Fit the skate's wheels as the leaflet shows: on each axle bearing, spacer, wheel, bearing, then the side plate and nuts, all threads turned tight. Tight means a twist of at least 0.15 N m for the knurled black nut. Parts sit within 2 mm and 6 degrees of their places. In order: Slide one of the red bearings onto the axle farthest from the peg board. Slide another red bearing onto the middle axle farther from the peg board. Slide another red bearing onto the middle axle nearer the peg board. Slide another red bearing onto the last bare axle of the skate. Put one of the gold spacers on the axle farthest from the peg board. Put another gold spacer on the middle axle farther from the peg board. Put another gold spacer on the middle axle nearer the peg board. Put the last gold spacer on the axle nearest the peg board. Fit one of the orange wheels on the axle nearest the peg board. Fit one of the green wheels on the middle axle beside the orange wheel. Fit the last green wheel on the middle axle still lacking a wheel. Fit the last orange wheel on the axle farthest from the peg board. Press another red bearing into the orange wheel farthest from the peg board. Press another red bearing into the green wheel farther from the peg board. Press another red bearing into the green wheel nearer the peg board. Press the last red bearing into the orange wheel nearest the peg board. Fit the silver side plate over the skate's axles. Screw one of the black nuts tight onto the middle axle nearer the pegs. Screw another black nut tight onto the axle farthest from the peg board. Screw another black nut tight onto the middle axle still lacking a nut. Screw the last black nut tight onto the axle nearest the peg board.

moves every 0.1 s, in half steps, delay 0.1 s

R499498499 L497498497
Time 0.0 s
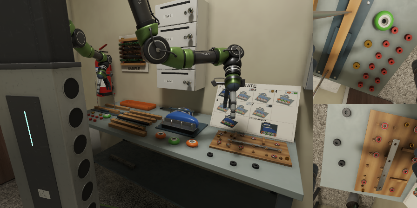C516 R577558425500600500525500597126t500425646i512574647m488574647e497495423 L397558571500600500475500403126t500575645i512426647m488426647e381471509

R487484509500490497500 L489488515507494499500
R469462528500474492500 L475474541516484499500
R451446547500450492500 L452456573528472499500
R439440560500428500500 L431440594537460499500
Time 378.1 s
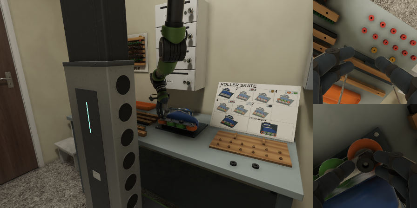C516 R507587496499600500445499583026t500478645i512520647m488521647e516493435 L394539544500600500402500520028t500523646i512478646m488478646e436495459

R501498498501348498500
R503498497501346498500
R501500496501346498500
R500500497500348500500
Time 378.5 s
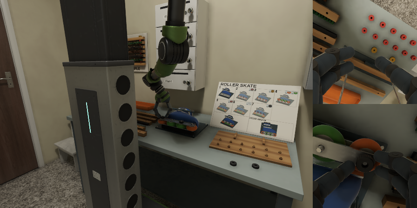C516 R507587496499600500400499509026t500478645i512520647m488521647e517496424 L394539544500600500402500520028t500523646i512478646m488478646e436495459

R500500497502348501500
R501500498502350501500
R501500498503364503500
R498502499503384503500
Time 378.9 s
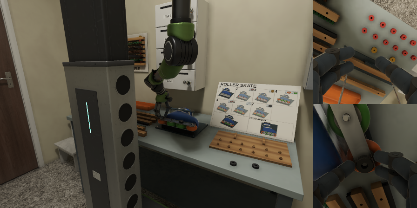C516 R507587496500600498431498428026t500478645i512520647m488521647e522496410 L394539544500600500402500520028t500523646i512478646m488478646e436495459

R498502499503400503500
R500502500504426501500
Rt500501500
R502500501503484500500
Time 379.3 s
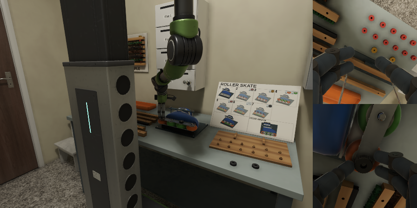C516 R507587496500600499491499400026t500478645i512520647m488521647e523496402 L394539544500600500402500520028t500523646i512478646m488478646e436495459

hold
hold
Rt500501500i500498500m500499500
Rt500505500i500495500m500495500
hold
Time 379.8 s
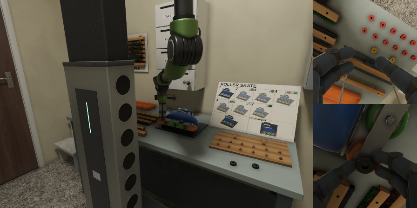C516 R507588496500600500494500400023t500479645i512519647m488520647e523496402 L394539544500600500402500520028t500523646i512478646m488478646e436495459

Rt500505500i500495500m500495500
Rt500502499i500499499m500500499
Rt500505498i500497499m500497499
Rt500509496i500494497m500494497
Rt500510496i500493498
Rt500511496i500492497m500493498
R499498494500522500500i500493498
R499498494499550502500
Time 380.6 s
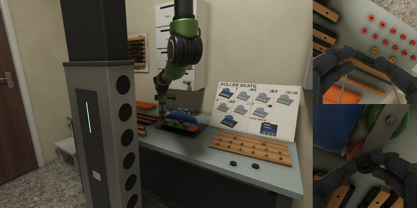C516 R507588497500600500494500400016t500482645i512515646m488515646e523496402 L394539544500600500402500520028t500523646i512478646m488478646e436495459

R501498496500576500500m500494498
R501498496500598500500
R500498497500620497500
R500498497500640497500
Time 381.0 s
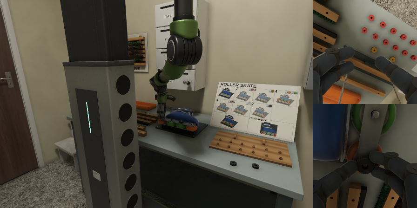C516 R507588496499600499459499409016t500482645i512515646m488515646e523496405 L394539544500600500402500520028t500523646i512478646m488478646e436495459

R500498497500650497500
R501498496500654497500
R501498496498654499500
R501498496498654499500
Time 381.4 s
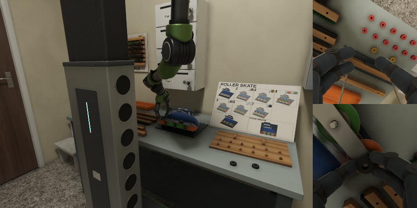C516 R507588496499600500405499469016t500482645i512515646m488515646e519496417 L394539544500600500402500520028t500523646i512478646m488478646e436495459

R500498497498654499500
R500498497497654497500
R500498497497652500500
R500496497497652500500
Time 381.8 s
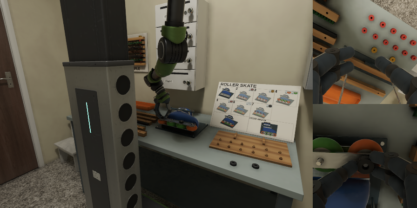C516 R507588496499600501417499556016t500482645i512515646m488516646e515494431 L394539544500600500402500520028t500523646i512478646m488478646e436495459

R500498497497652500500
R500498497497652500500
R500498497498652499500
R500498497500652500500
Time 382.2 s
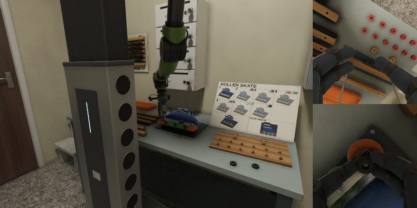C516 R507588496500600500492500600016t500483645i512515646m488516646e517493437 L394539544500600500402500520028t500523646i512478646m488478646e436495459

R500498497500652500500
R500498497500654500500
R500498497500654500500
R500498497500654500500
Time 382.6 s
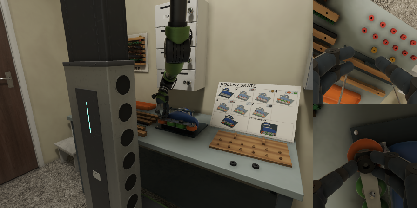C516 R506588496501600500580500560016t500483645i512515646m488516646e521495427 L394539544500600500402500520028t500523646i512478646m488478646e436495459

R500498497502652501500
R500498497502652501500
R501498496503652500500
R501498496503646500500
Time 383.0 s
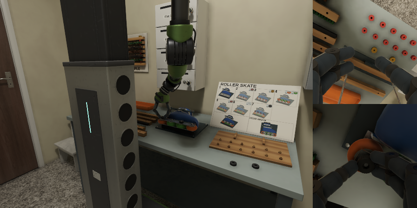C516 R506588496500600499599500487016t500483645i512515646m488516646e521496416 L394539544500600500402500520028t500523646i512478646m488478646e436495459

R501498496501628498500
R501498496501610498500
R501498496504590498500
R500496497504558498500
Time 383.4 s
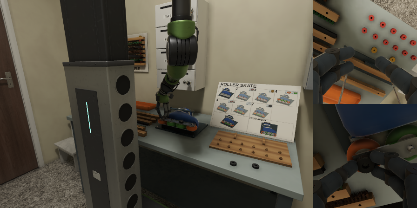C516 R507588496499600498560499420016t500482645i512515646m488515646e521496405 L394539544500600500402500520028t500523646i512478646m488478646e436495459

hold
hold
hold
hold
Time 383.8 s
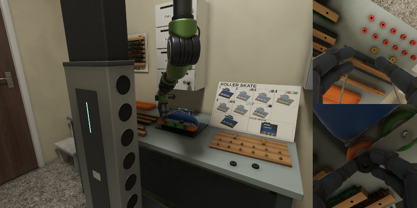C516 R507588497499600499538500407016t500482645i512515646m488515646e522496402 L394539544500600500402500520028t500523646i512478646m488478646e436495459

Rt500506498i500495498m500496499
Rt500501500i500499500m500499500
Rt500499500i500501500m500501500
Rt500498500i500503500m500502500
Rt500498500m500503500
hold
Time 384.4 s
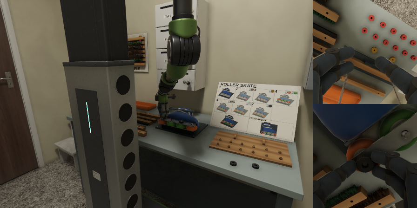C516 R506587496499600499538500408021t500480645i512518646m488517646e522496402 L394539544500600500402500520028t500523646i512478646m488478646e436495459

R501500498
R501500498i500501500
R501500498500490500500i500502500m500501500
R500498497500464500500m500501500
R500496497500434500500
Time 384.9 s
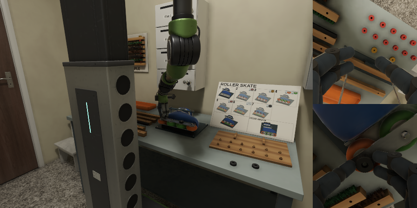C516 R507588496500600499541500409023t500479646i512519646m488519646e522496402 L394539544500600500402500520028t500523646i512478646m488478646e436495459

R498494499500410500500
R498496499502386501500
R500496500502368501500
R500498500502354501500
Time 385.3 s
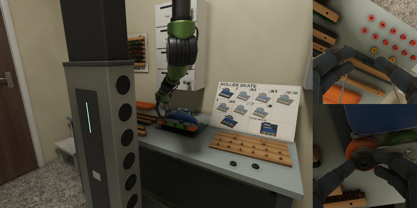C516 R507587496500600499582499443024t500478646i512520646m488520646e521496406 L394539544500600500402500520028t500523646i512478646m488478646e436495459

R500498500502348501500
R498498499499346502500m500501500
R501498498499348502500
R501498498499348502500
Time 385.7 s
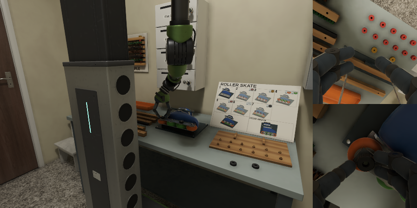C516 R506587496500600501596500527024t500479646i512520646m488520646e521496419 L394539544500600500402500520028t500523646i512478646m488478646e436495459

R503498497498348499500i500501500
R501498496498346499500t500499500
R501498496498346499500
R500498497498348499500
